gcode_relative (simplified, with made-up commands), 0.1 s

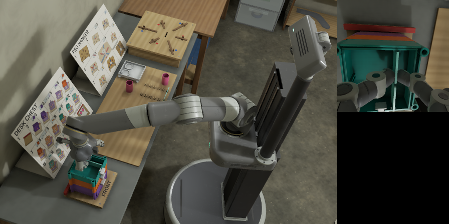R 688 221 172, -4 -13 -99, -26 -96 14, 0, tips 0 -9 174, 30 95 176, 0 14 178, -30 95 176. Base. Camera 458 1107 1608, -6 -63 -77, -100 -3 9

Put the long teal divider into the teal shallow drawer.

G91 G1 X0.2 Y0.7 Z8.9 A0.0 B0.0 C0.0 S6.6
M100 (thumb) 0.0 -3.6 0.1
M100 (index) 0.0 4.1 -2.0
M100 (middle) 0.0 2.2 -0.2
M100 (ring) 0.0 4.7 -2.1
